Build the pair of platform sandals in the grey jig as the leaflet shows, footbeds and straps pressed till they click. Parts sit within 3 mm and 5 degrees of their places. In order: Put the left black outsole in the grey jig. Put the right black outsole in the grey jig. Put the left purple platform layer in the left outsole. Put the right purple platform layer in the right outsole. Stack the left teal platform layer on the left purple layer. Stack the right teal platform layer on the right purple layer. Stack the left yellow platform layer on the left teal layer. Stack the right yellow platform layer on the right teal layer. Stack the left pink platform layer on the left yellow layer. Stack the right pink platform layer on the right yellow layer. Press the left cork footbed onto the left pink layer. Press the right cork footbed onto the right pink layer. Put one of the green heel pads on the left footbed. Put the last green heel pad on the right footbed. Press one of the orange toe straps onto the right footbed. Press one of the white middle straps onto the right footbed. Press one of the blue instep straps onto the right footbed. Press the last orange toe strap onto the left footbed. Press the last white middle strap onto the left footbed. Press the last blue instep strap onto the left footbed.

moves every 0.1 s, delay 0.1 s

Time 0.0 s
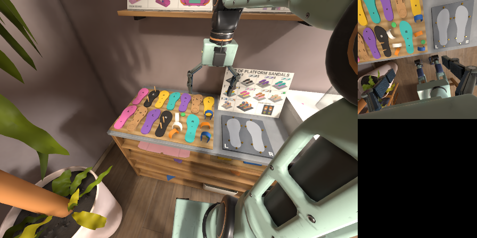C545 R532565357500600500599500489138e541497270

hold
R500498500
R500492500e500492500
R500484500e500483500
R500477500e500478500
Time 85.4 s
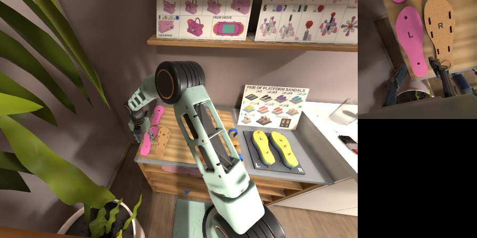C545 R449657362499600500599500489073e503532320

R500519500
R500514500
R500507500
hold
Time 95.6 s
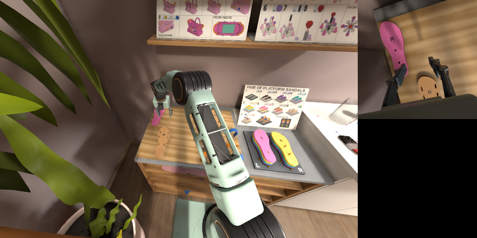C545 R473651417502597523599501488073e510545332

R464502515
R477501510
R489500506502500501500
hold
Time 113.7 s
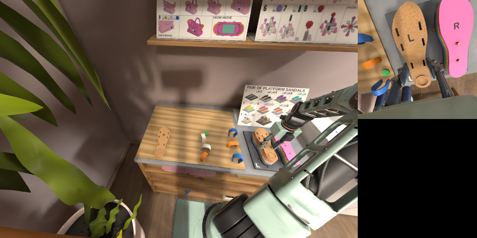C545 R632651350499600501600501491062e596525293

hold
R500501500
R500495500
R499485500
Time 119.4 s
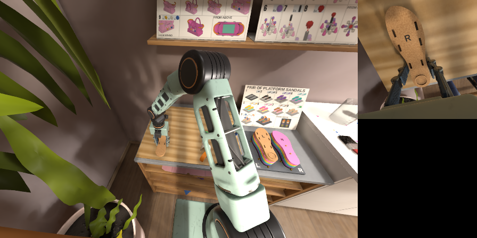C545 R476662362500600500599500489055e518526321

R549483496
R552484495e535482487
R552485495
R553485495
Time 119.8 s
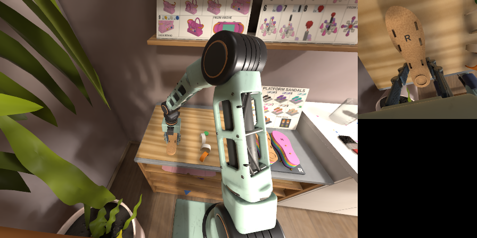C545 R495654360499600500599501489055e531518315

R554486495
R553486495
R553488495
R554490495
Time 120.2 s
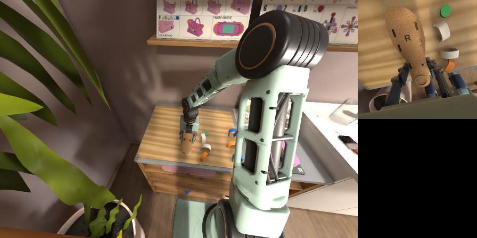C545 R518648358499600500599501489055e543511307

R555493496500501500500
R554495496
R554495495
R554495495
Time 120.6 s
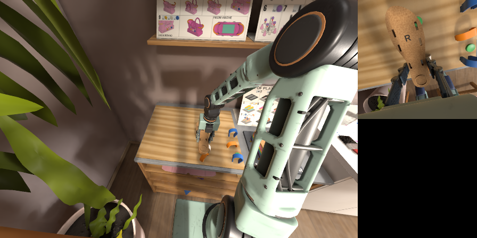C545 R541645357498600500599502488055e554508300

R555495495
R555495495
R554495495e523502490
R555496495
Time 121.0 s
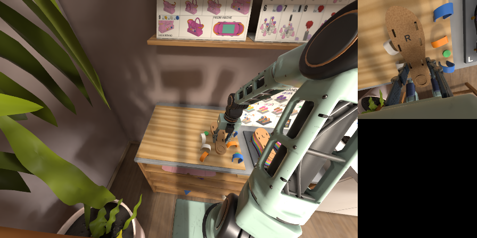C545 R565643355498600500599502488055e562508295

R555497495
R555497495
R555498494
R554498495
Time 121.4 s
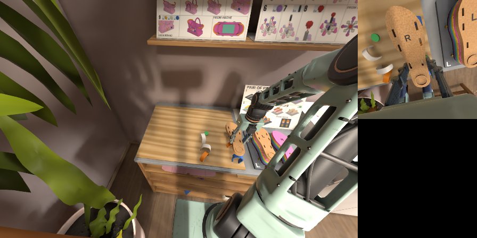C545 R589641353498600500599502488055e573510292

R554499495
R554499495
R554500495
R554500495
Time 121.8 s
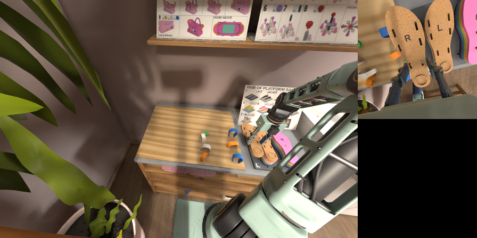C545 R613641351498600500599502488055e583514291

R554500495
R554500495
R554501495e527522498
R555502495e528525498
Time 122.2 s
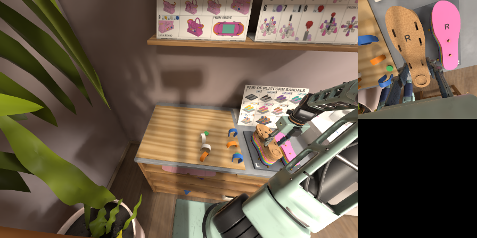C545 R636641349498600501599502488055e593522291

R551507496
R546511496500500499500
R534514497
R521512498
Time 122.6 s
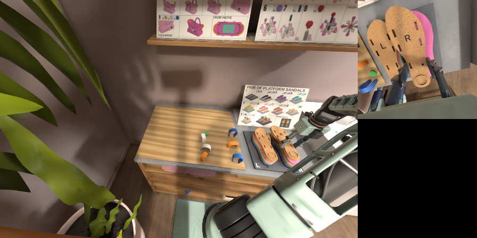C545 R658643347498600500599502488055e605534291

R510507499
hold
hold
hold
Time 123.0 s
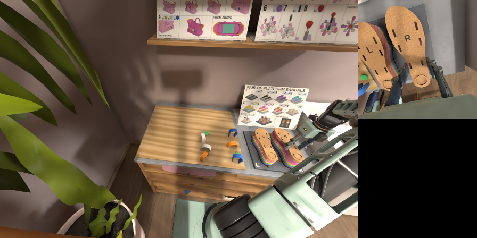C545 R664647347499600501599502488055e608538292

R499504500500501500500
R499508500500502500500
R499509500
R500507500
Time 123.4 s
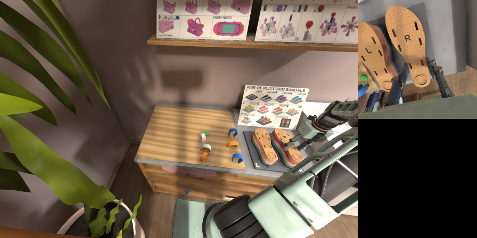C545 R664648346499600500599501487055e608539292

R500504500
hold
hold
R499506500
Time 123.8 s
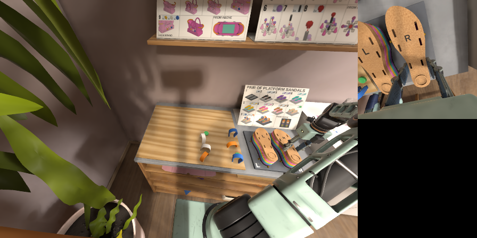C545 R664650346499600501599501486055e609540292

R499512500
R499516500
R499520500
R499521500
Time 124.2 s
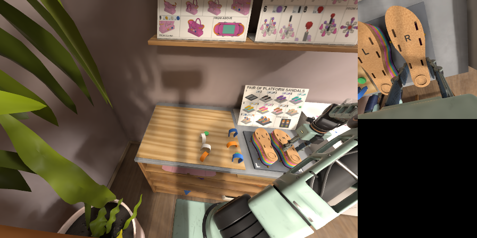C545 R665651347500600502599501486055e610540293

R499519500
R499515500
R499510500
R499505500
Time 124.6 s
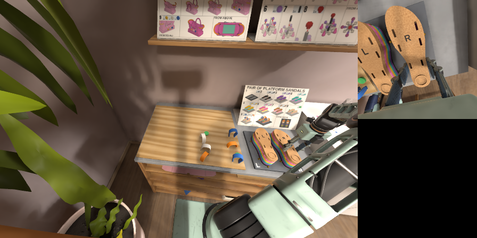C545 R665651347499600501599501486055e610540293

R499501500
R499500500
hold
hold
R499500500500500501518
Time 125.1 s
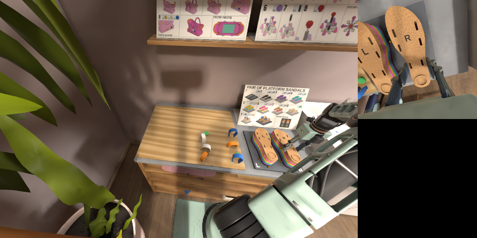C545 R664651346499600501599501486055e608539292

hold
hold
hold
hold
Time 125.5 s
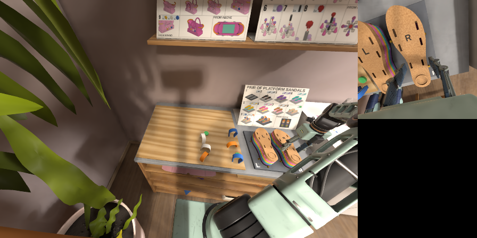C545 R664651346498600501599502486073e609540292

hold
R500494500
R499484500
R490479500
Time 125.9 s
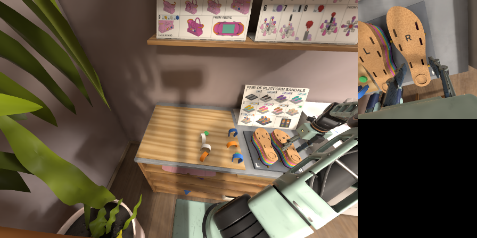C545 R664649346498600501599502486073e608539292

R477480500
R463486501500500499479
R452493501
R446498501
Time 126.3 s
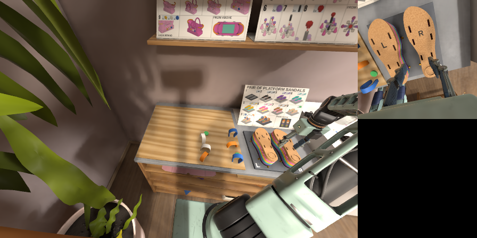C545 R652642347500600501599500486066e602530290

R443499501500499501500e475476496
R442499501e476478496
R443500501e475481498
R444505502e476485502
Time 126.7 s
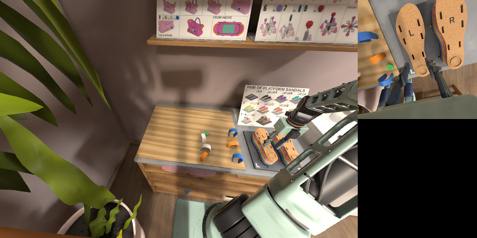C545 R627641347500600501599500487052e590518289

R446512501499499500500e480490506
R450519501
R452525501
R461524501
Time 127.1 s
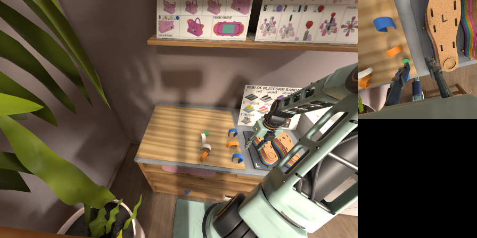C545 R604647347500600500599500488052e581513291

R472518501
R484510500
R493505500
hold
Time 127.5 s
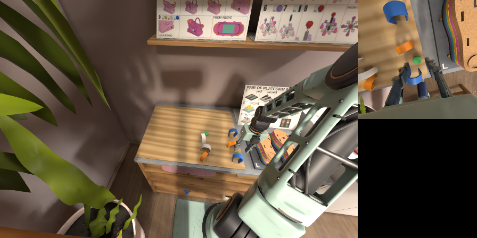C545 R593654347500600500599500488052e577514296

hold
hold
R500508499
R499516498
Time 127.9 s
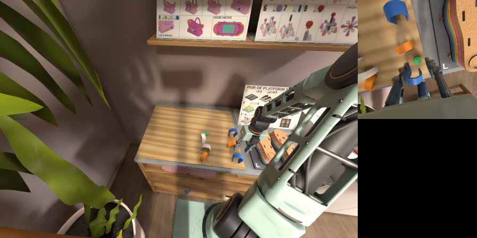C545 R593654347500600500599500488052e578514297

R499521498
R499521499
R500518500
R500513500
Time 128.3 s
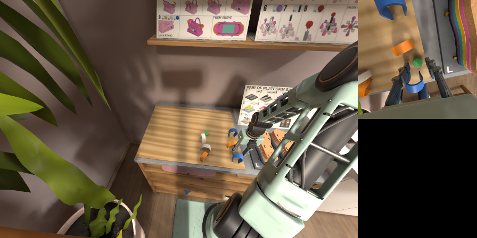C545 R593663346500600500599500488052e580518301

R500507499
hold
R500500500
R500500500500500500460
R500500500500499500460
